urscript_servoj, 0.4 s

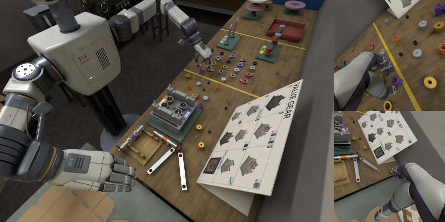R joints 76 53 -38 95 86 -94 -4, 562 -285 252, 0 0 -100, 76 65 0, 96, tips 15 -12 123, 21 106 124, 4 106 125, -13 107 122, -28 104 102. L joints 82 99 -88 124 69 -52 32, 439 433 53, 0 0 -100, -100 0 0, 31, tips 15 -24 125, 24 -70 125, 6 -70 125, -10 -40 66, -22 -39 59. Torso joints 624. Camera 766 -271 657, -40 44 -80, 80 60 -6
servoj([1.3332, 0.9232, -0.6707, 1.6500, 1.5054, -1.6407, -0.0672]) # right
rq_move(0) # right
set_thumb([0.015, -0.012, 0.123]) # right
set_index([0.021, 0.106, 0.124]) # right
set_middle([0.004, 0.106, 0.125]) # right
set_ring([-0.013, 0.107, 0.122]) # right
set_little([-0.028, 0.104, 0.102]) # right
servoj([1.4273, 1.7249, -1.5309, 2.1586, 1.2044, -0.9037, 0.5648]) # left
rq_move(173) # left
set_thumb([0.015, -0.024, 0.125]) # left
set_index([0.024, -0.070, 0.125]) # left
set_middle([0.006, -0.070, 0.125]) # left
set_ring([-0.010, -0.040, 0.066]) # left
set_little([-0.022, -0.039, 0.059]) # left
set_torso([0.624])

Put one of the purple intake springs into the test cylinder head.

servoj([1.3948, 1.7165, -1.5626, 2.1540, 1.1501, -0.8522, 0.5991]) # left
rq_move(172) # left
set_index([0.023, -0.070, 0.125]) # left
set_middle([0.007, -0.070, 0.125]) # left
set_little([-0.021, -0.039, 0.059]) # left
